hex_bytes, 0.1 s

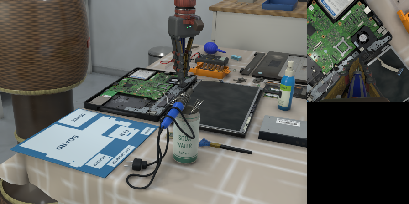R 97 386 1176, -1 100 0, 88 1 48, 11. Base. Camera 457, 0 39 92, 100 -1 0

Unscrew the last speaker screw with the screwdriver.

800800800800800800FD4800800800
